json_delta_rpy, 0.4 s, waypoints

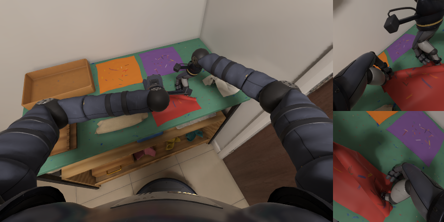R 605 -83 806, -42 -5 -90, 79 48 -39, 40, tips 15 19 124, 21 74 125, 4 74 125, -12 75 122, -28 77 109. L 540 38 902, 32 2 -95, -93 -20 -32, 0, tips 12 -44 123, 22 -47 125, 4 -56 124, -12 -47 122, -28 -50 110. Base. Head 0 58. Camera 119 0 1405, 53 0 -85, 0 -100 0

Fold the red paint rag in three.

{"right": {"position": {"x": 3.4, "y": -1.3, "z": -0.8}, "rotation": {"roll": 0.0, "pitch": -0.1, "yaw": 0.0}, "grip": 0.42, "thumb": {"thumb_x": 0.0, "thumb_y": 0.1, "thumb_z": 0.0}, "index": {"index_x": 0.4, "index_y": 0.4, "index_z": 0.0}, "middle": {"middle_x": 0.1, "middle_y": 0.3, "middle_z": 0.6}, "ring": {"ring_x": 0.0, "ring_y": 0.2, "ring_z": 0.0}, "little": {"little_x": 0.1, "little_y": 0.1, "little_z": 0.0}}, "left": {"position": {"x": 1.9, "y": 1.0, "z": -1.2}, "rotation": {"roll": -0.5, "pitch": 0.5, "yaw": 0.0}, "thumb": {"thumb_x": 3.7, "thumb_y": -8.7, "thumb_z": -3.0}, "index": {"index_x": -1.6, "index_y": 6.5, "index_z": -2.6}, "middle": {"middle_x": 0.1, "middle_y": 1.0, "middle_z": -0.4}, "ring": {"ring_x": 0.0, "ring_y": 0.1, "ring_z": 0.0}, "little": {"little_x": 0.1, "little_y": 0.0, "little_z": 0.0}}, "base": {"forward": 0.1, "left": 0.0, "turn_left": 0.0}, "head": {"pan": 0.1, "tilt": 0.0}}
